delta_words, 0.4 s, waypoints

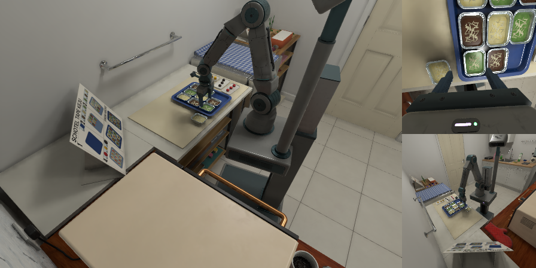R 53 772 1099, 6 99 10, 56 -12 82, 79. Base. Camera 872, 2 69 73, 100 -3 0

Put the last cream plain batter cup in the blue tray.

R left 36 down 5 near 81 tipnear 6 ccw 2 tipleft 3 B500500500
